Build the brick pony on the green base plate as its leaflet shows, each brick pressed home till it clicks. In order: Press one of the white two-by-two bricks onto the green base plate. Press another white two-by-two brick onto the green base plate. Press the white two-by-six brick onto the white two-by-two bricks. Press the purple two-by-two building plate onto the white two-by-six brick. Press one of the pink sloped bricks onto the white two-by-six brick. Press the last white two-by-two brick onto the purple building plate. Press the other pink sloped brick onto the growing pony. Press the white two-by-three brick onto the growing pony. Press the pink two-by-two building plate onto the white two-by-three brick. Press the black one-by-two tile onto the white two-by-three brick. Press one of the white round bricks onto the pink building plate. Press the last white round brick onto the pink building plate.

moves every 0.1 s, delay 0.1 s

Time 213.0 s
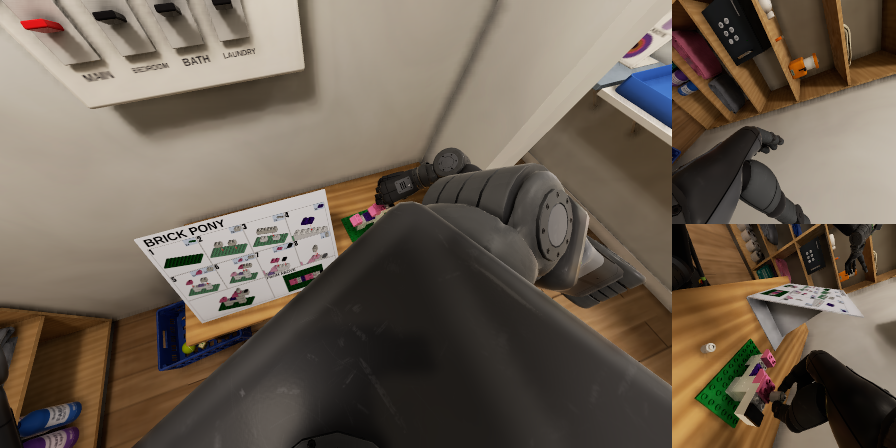C562 R537644349479589541409498459004t515533624i516558625m507545563r490542556l478541551e606592277 L342576271448486584581460543096t515512623i521394624m504394625r487393622l472396602e410611178 E456562

R499503501
R499504501
R499504500
R500505500
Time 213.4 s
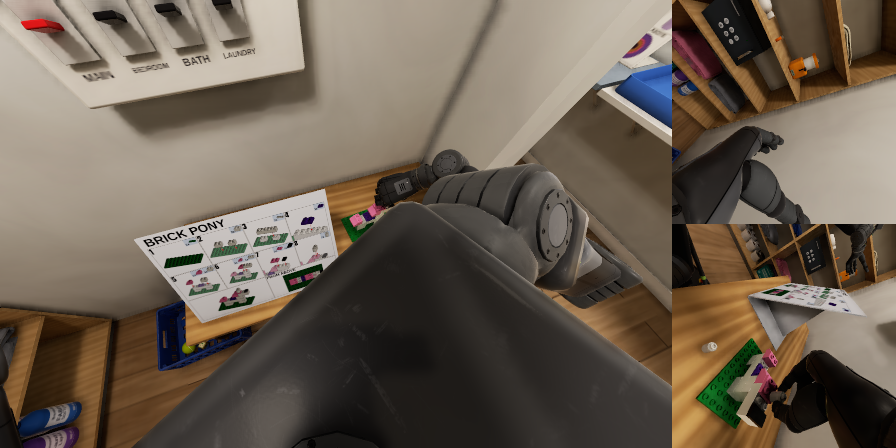C562 R537645349479589541409498459004t515533624i516558625m507545563r490542556l478541551e605592277 L342576271448486584581460543096t515512623i521394624m504394625r487393622l472396602e410611178 E456562

hold
hold
hold
hold
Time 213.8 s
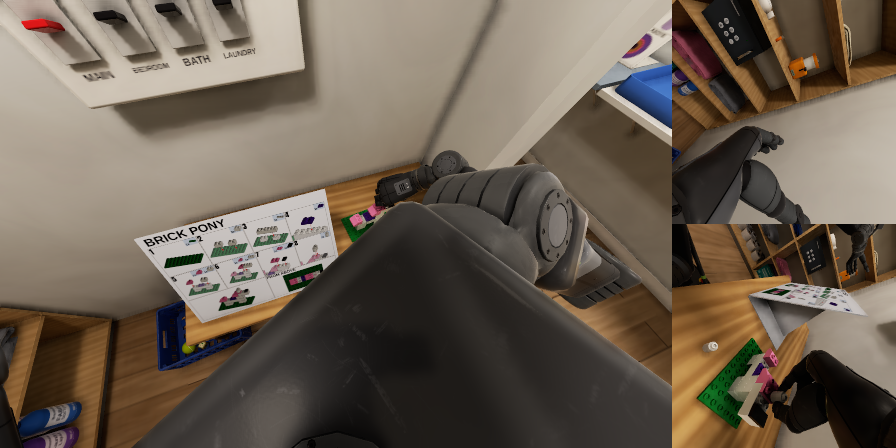C562 R537646349479589541409498459004t515533624i516558625m507545563r490542556l478541551e605592277 L342576271448486584581460543096t515512623i521394624m504394625r487393622l472396602e410611178 E456562

hold
R499501500
R499499500
R499497500
R500496500
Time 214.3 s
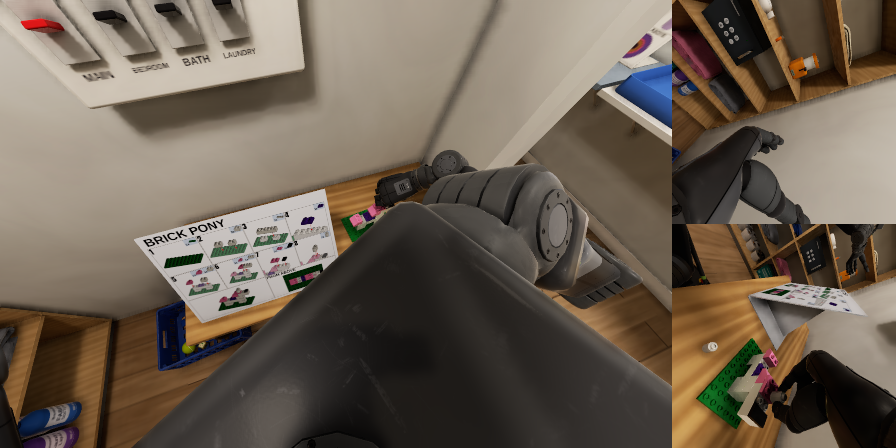C562 R537646349479589541409498459004t515533624i516558625m507545563r490542556l478541551e605592277 L342576271448486584581460543096t515512623i521394624m504394625r487393622l472396602e410611178 E456562

R500496501t502510498i501492498r500501499
R499497501t501506499i500496499r500501500
Rm500500501r500500501l500500501
Rm500500502
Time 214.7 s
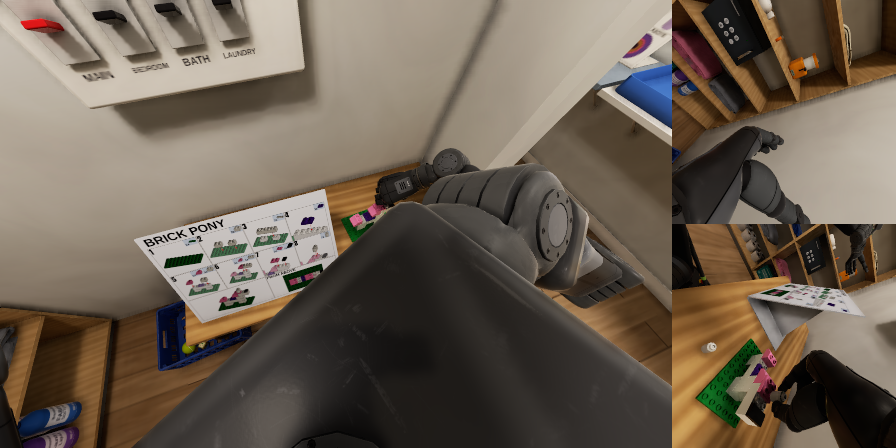C562 R537644349479589541409498459004t515533624i516559625m507545563r490543556l478541551e606592277 L342576271448486584581460543096t515512623i521394624m504394625r487393622l472396602e410611178 E456562

R499499500i501494498r500500502
Rt501507498i501492498
R499500501499500498500t501508498r499500500
R498500501498500496500i501491498m500500499
R498500501498500497500r500500498l500500499
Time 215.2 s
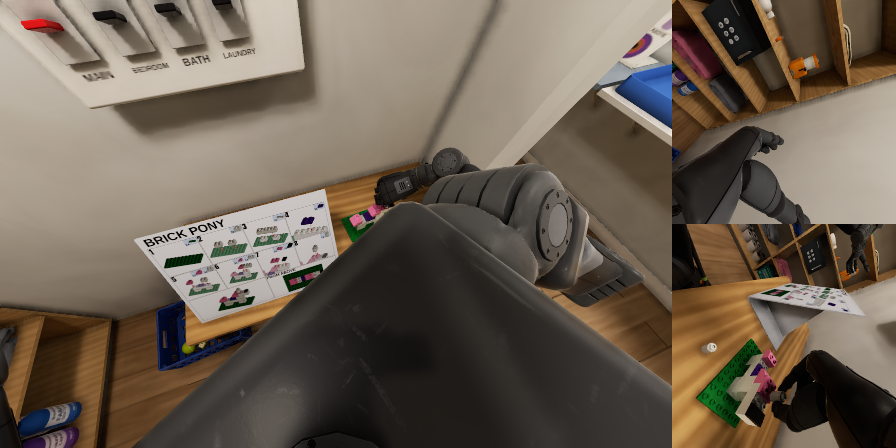C562 R537644349480589541409498459004t515533624i516559626m507545565r490543558l478541552e606592278 L342576271448486584581460543096t515512623i521394624m504394625r487393622l472396602e410611178 E456562

R498501500m500500498
R499502500
R499502500
R499502501
